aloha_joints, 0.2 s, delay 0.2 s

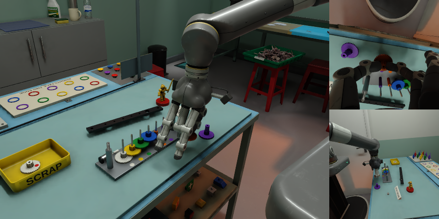R joints 62 62 79 127 -88 74 -72, 474 23 67, -2 8 -100, -31 95 8, 7, tips 0 -18 157, 30 107 170, 0 13 159, -30 107 171. Torso joints 732. Base. Camera 34 471 493, 68 -55 -49, -62 -79 3
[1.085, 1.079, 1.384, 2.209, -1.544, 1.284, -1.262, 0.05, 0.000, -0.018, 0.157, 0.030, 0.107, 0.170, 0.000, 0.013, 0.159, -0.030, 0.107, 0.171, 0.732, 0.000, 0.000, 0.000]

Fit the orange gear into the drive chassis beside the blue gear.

[1.072, 1.017, 1.472, 2.143, -1.463, 1.326, -0.793, 0.00, 0.000, -0.014, 0.155, 0.030, 0.097, 0.175, 0.000, 0.007, 0.156, -0.030, 0.108, 0.170, 0.733, 0.000, 0.000, 0.000]
